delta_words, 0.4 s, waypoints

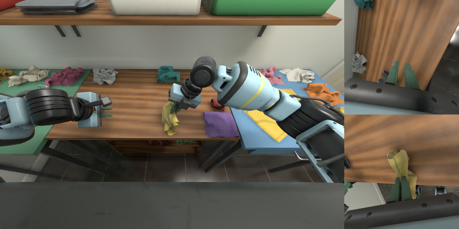R 6 389 296, -41 91 0, 91 41 -1, 3. L -262 379 285, 8 82 56, 6 56 -83, 16. Base. Head 0 54. Camera 1270, 0 81 58, 100 0 0

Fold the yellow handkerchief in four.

R right 32 down 29 tipleft 6 close 3 L right 0 E500500
